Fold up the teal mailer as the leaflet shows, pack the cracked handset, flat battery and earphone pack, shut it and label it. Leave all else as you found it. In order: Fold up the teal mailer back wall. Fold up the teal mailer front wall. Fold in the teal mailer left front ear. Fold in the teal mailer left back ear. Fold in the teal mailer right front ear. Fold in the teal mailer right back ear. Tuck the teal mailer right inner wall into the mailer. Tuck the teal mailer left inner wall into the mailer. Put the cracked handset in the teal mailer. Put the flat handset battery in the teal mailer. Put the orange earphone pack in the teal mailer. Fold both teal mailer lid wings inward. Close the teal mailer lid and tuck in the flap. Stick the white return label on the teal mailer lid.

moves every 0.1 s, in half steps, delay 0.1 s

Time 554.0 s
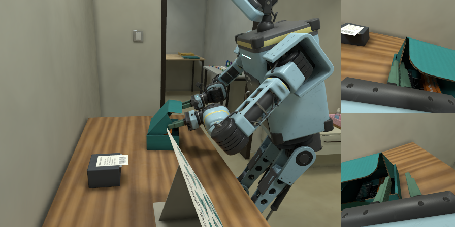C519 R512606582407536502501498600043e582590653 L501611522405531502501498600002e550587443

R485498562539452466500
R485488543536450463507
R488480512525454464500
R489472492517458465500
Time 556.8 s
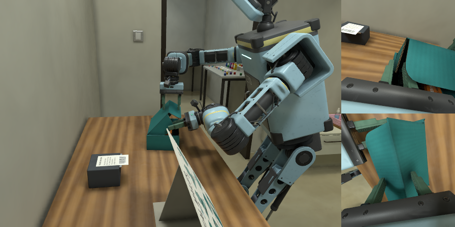C519 R503599549498600500400498504062e533545620 L501611522405532502501498600024e550587443

R501506502 L551482491
L551480472
R500506500 L533486449499502498511e515484448
L514496440494508487500e511462429
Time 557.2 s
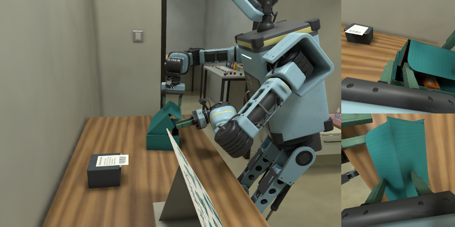C519 R504599550496600499400496504062e534545621 L511608516406533502502498600035e554587437

L499504443486518476521e509444421
R500504500 L494506459478530464500e502428424
R500504500501500502500 L495508476474538455527e494418436
R500504500 L495508485472542451500e488416451
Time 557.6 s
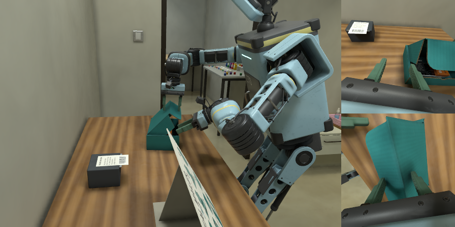C519 R503600550495600500400495504062e534545621 L510609506419556514523510597071e554573421

R500504500 L490508489473546453509e487416459
L471510498482558462500
R499504498 L451506510494568474500
L451506512501564484500e494436483
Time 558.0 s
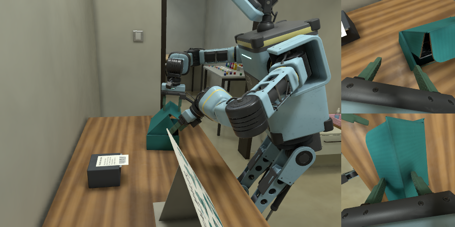C519 R503600550495600500400495504062e534545621 L504610506447578533564512576080e553556414

L458506513502556490500
L460506514503554492500
R500504500498500501500 L473510517500554491500e470462521
L486512518497552493500e466468527
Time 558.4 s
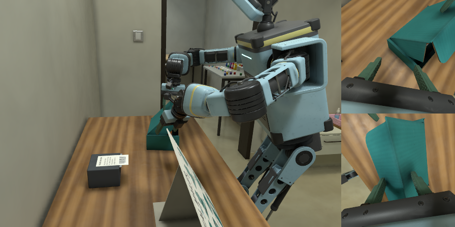C519 R503600550495600500400495504062e534545621 L496612509470580551590506544080e548546415

L493512519494554492500
L498522528491554491500
L500530538491554491500
R500504500500500500500 L504540536495540494500
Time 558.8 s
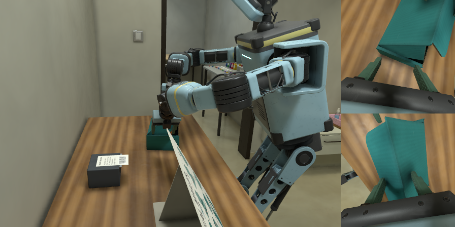C519 R504601550494600500400494504062e534545621 L495616515496584553600501506080e540547425

L504544527499520498500
R500504500 L503536512
L500516504
R500504500500500500500
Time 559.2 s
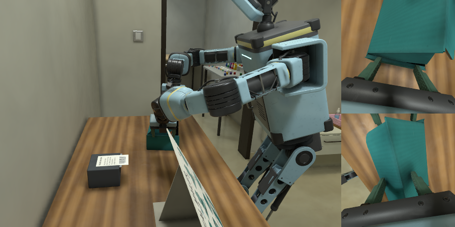C519 R503601550494600500400494504062e534545621 L495621518502584554600500497079e538551430

hold
R497502499500500500496
R496514500501500511500
R492534502501500530494
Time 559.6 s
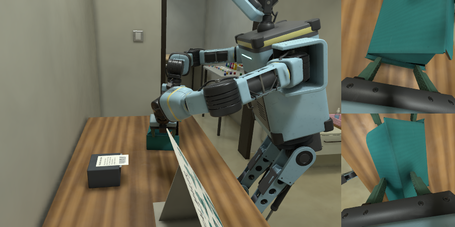C519 R503601550493600500400493504058e534545621 L495621518502584554600500497079e538551430

R490548502501500539500
R488550503501500539510
R496548502500500533500
R511546499499500527500
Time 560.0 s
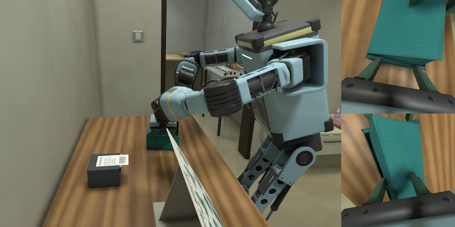C519 R503612550464593501407464504064e535551624 L495621518502584554600500497079e538551430

R513534498499500516497
R506518499
hold
hold
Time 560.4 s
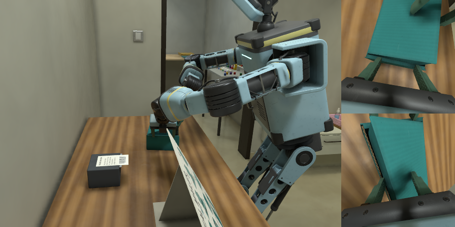C519 R504616550457590501410457504062e536554624 L495621518502584554600500497079e538551430

hold
R500502500500500500500
hold
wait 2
R513504500500500487522
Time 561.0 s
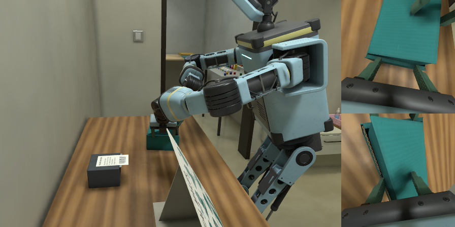C519 R504616550456590501410456504062e536554624 L495621518502584554600500497079e538551430

R526508499500500476528
R530520499499500478500
R526532499499500485500e502510499
R520542500
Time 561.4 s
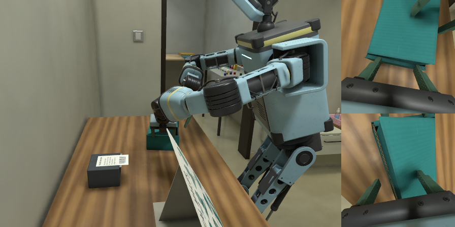C519 R509618550467595501406467504090e536555624 L495621518502584554600500497079e538551430

R515540499
R511528499498500496500
hold
hold
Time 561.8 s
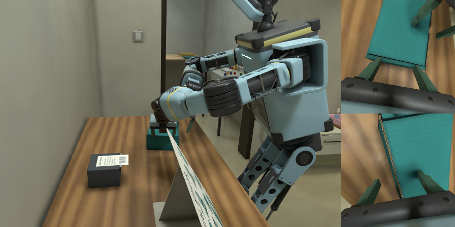C519 R512625549470595500405470504090e537558623 L495621518502584554600500497079e538551430

R491478509499500494494 L493488472493494512497
R482452517498500492478 L484468443486490527487e521448455
R473452522498500490500 L477468433483486539500e524438453
R476472525497500488500 L479486437483484543500e527458459
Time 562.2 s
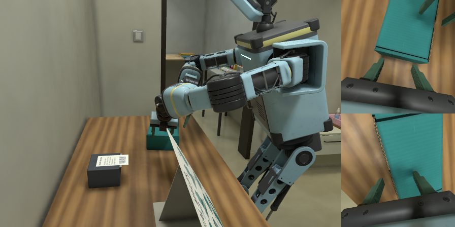C519 R509618552473596500404473504068e537555626 L493617511488587548599513501066e540546425

R475486527497500488483 L481498441483482543491
R471488527498500490500 L477500442483482543500
R473490526497500488500 L475502443483482543500
R473490526497500488483 L475504443481482544490e536548472
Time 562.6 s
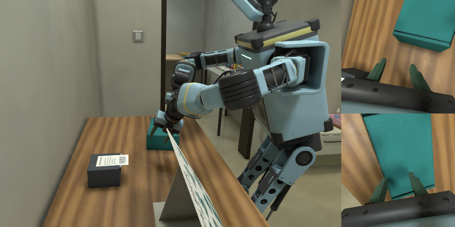C519 R503614558483598497402483505051e538551631 L488617496451581531587548510057e548543415

R472490529497500488500 L474504439480482547500e543570475
R469490532497498488500 L471504430478480552500e543570479
R467490533496498486483 L469504424476478558490
R466490536495500485500 L466504423475476560500
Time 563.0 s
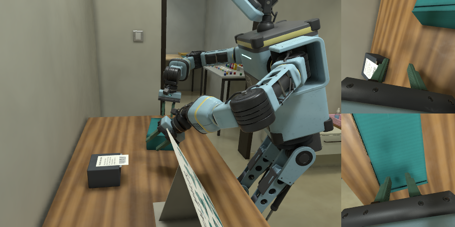C519 R497612564491599494401491504027e539550633 L483617484425564514566575512040e555554411

R462488538495500485480 L463504422475476560494
R462488540495500485500 L454506427476478558500
R460486541494500483500 L445508435479482550500e495542527
R472490529497500488500 L461506459487490533500e491524522
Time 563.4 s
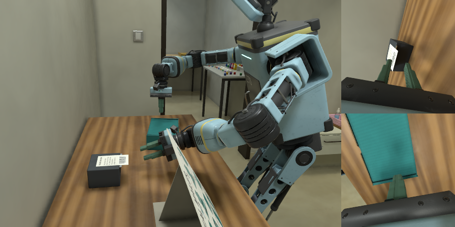C519 R489609572503599490400503505000e539549634 L474619468404527491527596505032e559565412

L483502484
hold
hold
R500502500
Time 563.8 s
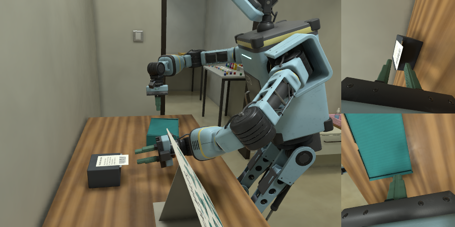C519 R487608575506599489400507504000e539548634 L470619464402517487517599502032e558568415

hold
L491504500500498500500
L471508496
L455512495500500500497
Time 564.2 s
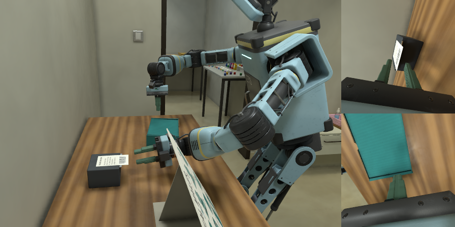C519 R487608575506599489400507504000e539548634 L467620464402517486517599502032e557569416

R500500500 L450510493
L460506495
L479502497
hold
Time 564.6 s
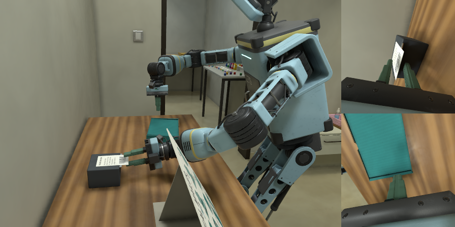C519 R487608575506599489400507504000e539548634 L459621463402517487517599502029e554570420

hold
L501500502500500500471
hold
hold
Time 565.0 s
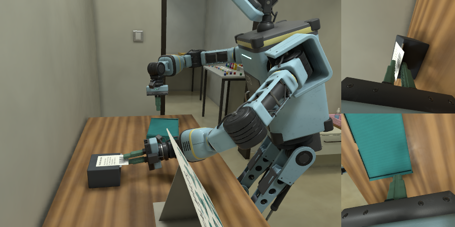C519 R487608575506599489400507504000e539548634 L459621463402517487517599502002e554570420

hold
L502502499501500497500
L506486499
L512466501
